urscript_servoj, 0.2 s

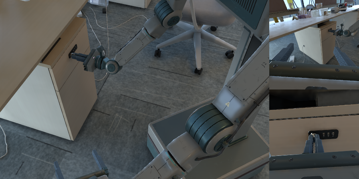R joints 5 12 39 58 53 -30, 513 -530 604, 71 -71 0, -71 -71 3, 5. L joints 44 6 20 87 -91 51, 690 108 787, 4 -99 -12, -98 -1 -22, 110. Torso joints 770. Camera 713 555 1611, -28 -58 -77, -90 44 0
servoj([0.0930, 0.2035, 0.6813, 1.0206, 0.9226, -0.5244]) # right
rq_move(244) # right
servoj([0.7672, 0.1006, 0.3439, 1.5188, -1.5819, 0.8869]) # left
rq_move(0) # left
set_torso([0.770])

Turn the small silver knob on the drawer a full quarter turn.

servoj([0.0836, 0.1991, 0.6919, 1.0171, 0.9322, -0.5470]) # right
rq_move(163) # right
servoj([0.7676, 0.1005, 0.3425, 1.5188, -1.5818, 0.8860]) # left
